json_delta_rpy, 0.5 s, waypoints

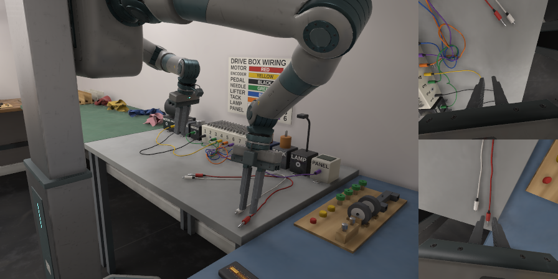R 245 -430 45, -22 -4 -98, 20 -98 0, 22. L 385 75 141, -2 23 -97, -99 -11 -1, 22. Base. Camera -338 -924 460, 64 72 -28, 75 -66 0

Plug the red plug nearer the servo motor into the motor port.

{"right": {"position": {"x": 27.8, "y": 14.3, "z": 166.2}, "rotation": {"roll": 0.2, "pitch": 0.0, "yaw": -3.8}}, "left": {"position": {"x": -39.2, "y": -180.7, "z": -65.7}, "rotation": {"roll": -0.7, "pitch": 0.1, "yaw": 39.2}}, "base": {"forward": 0.2, "left": 0.1, "turn_left": 0.0}}
